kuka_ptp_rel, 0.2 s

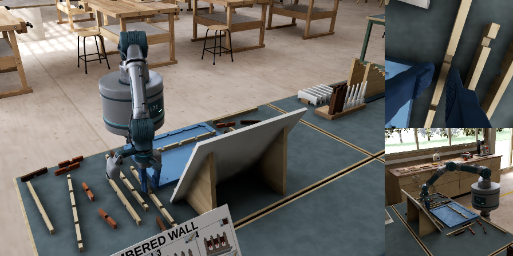R joints 44 68 63 -1 49 161, 532 -497 19, -1 -2 -100, -42 -91 2, 24. Torso joints 255. Base. Camera 1260 -1241 825, -50 72 -47, 82 57 0

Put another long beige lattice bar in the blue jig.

PTP_REL {A1 -0.14, A2 0.96, A3 -0.49, A4 -0.01, A5 -0.48, A6 0.16}
